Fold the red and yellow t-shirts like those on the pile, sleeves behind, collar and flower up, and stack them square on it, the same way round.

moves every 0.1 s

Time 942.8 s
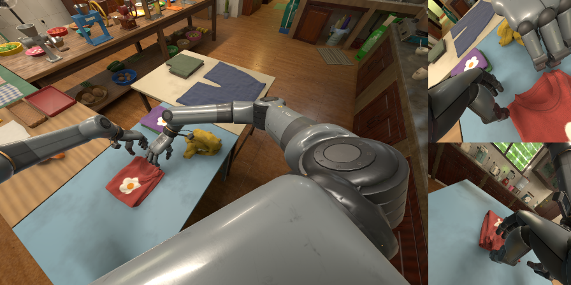C556 R440649327482596481432474432039t517519624i526574625m506574625r485575621e543578333 L406650343486597479444474421039t517481623i526426625m506425625r485425621e390554261

R505484502505514494500t500498500i500501500m500502500r500502500 L498488497509506493500t500502500i500498500m500498500r500498500
R505485503506514494500t500495500i500505500m500505500r500505500 L498487497509505493500t500505500i500495500m500495500r500495500
R505486502505514495500 L498488497508505493500
R503490500503509498500 L499493498505503496500
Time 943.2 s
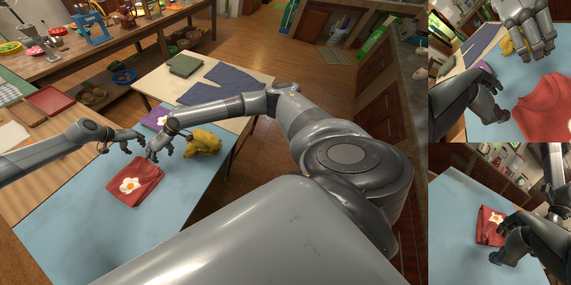C556 R443641328488599493416486448048t517515624i526579625m506579625r485579621e551569337 L405644342495600494435492424049t517485623i527421625m506420625r484420621e385556252

hold
hold
L500501500500500500500
hold
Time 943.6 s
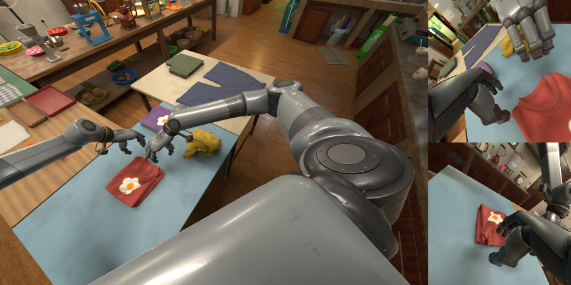C556 R443641328488599493415486449049t517514624i527580625m506580625r484580621e552568337 L405644342495600495435493425050t517486623i527420625m506420625r484420621e384556250

hold
hold
hold
hold
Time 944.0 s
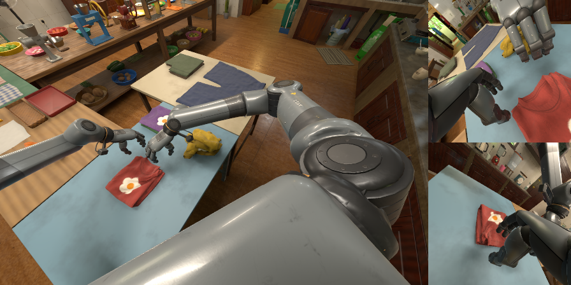C556 R443641328488599493415486449049t517514624i527580625m506580625r484580621e552568337 L405644342495600495435493425050t517486623i527420625m506420625r484420621e384556251

hold
R500500499
hold
hold
R499500499500507498500e500494502 L500500500500501500500i500501500m500501500r500501500
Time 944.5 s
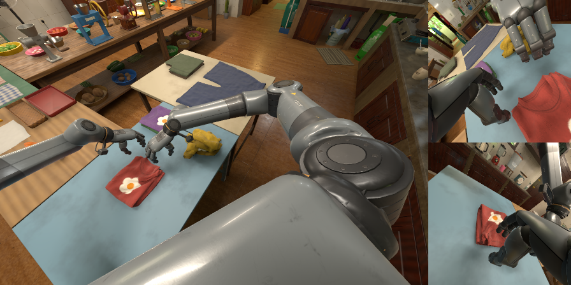C556 R443641328488599493415486449049t517514624i527580625m506580625r484580621e552568337 L405644342495600495435493424050t517486623i527420625m506420625r484420621e384556251

R497501498500515497500i500499500m500499500r500499500 L499501499t500499500
R496501497500518498500 L499502498499502500500
R496500496500518498500t500501500 L499501498499502501500r500501500
R497500496500517498500i500499500 L500501499i500501500m500501500
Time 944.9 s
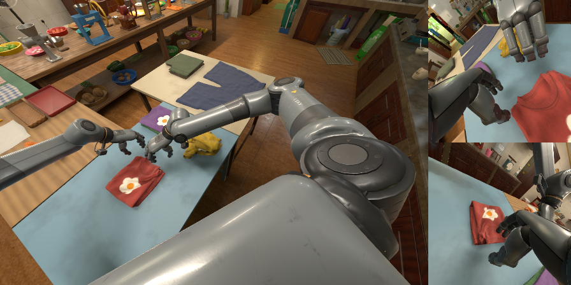C556 R442641327491599496405490471049t517514624i526579625m506579625r485579621e553566338 L405645342495600494433492426048t517485623i526421625m506421625r485420621e384557251

R497500497500517498500r500499500 L500501499499502501500i500501500r500501500
R496501497500518498500t500504500i500498500m500499500 Lt500496500i500502500m500501500
R495501497500518498500t500501500i500500501m500499500r500499500 L500501499500502500500t500499500m500501500r500501500
R495500497500518498500t500504500i500498500m500498500e500521491 L499502498500502500500t500496500i500502500m500502500
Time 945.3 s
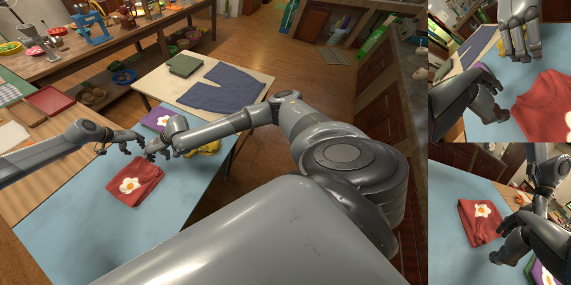C556 R440642325493600497400493497045t517516624i526578625m506578625r485578621e555575334 L405645341494600493431491428045t517483623i526422625m506422625r485421621e384557251

R496500498501518498500t500500499i500499500m500499500r500499500e498519491 L499502499499501501500t501500500i500501500m500501500r500501500
R496500497501518498500t500500499m500499500 L499501499499501501500t500501500r500501500
R496501497500517498500t500499500m500499500r500499500 L500501499499502501500t500499500r500502500
R496501497500517498500r500499500 Lt499500500m500501500r500501500
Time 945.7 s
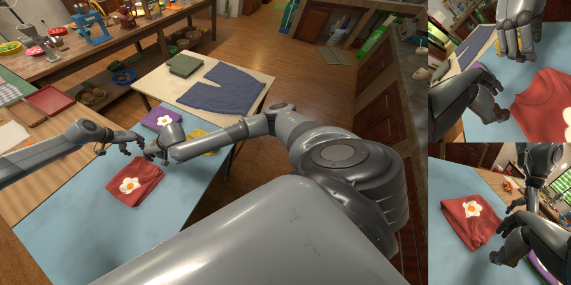C556 R438642325496600499402496521044t517517623i526577625m506577625r485578621e553584330 L404646341493599492430489430044t517483623i526423625m506423625r485422621e385557252

R496500497500518498500r500499500 L499501499500502500500r500501500
R496500497500518498500t500501500i500499500r500499500 L499501498500502500500i500501500
R496501497500517498500 L499502498499502501500
R496503498500516498500 L499502499
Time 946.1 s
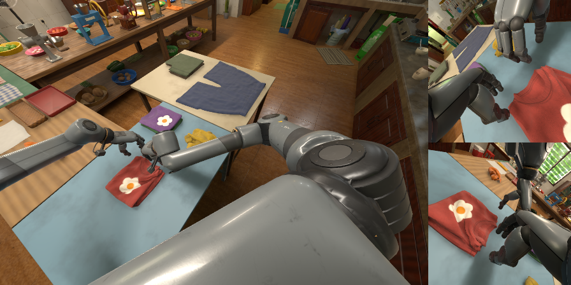C556 R437642323499600499413500550043t517517623i526576625m506577625r485577621e548590325 L404646340491599492428488432043t516483623i526424625m506424625r485423621e385557253

R497505498499516498500 L500503499
R497505498498517499500 L500504498500501500500t501500500
R498506498498517499500e488509492 L500503498
R498506497498516499500 L500503499500501501500
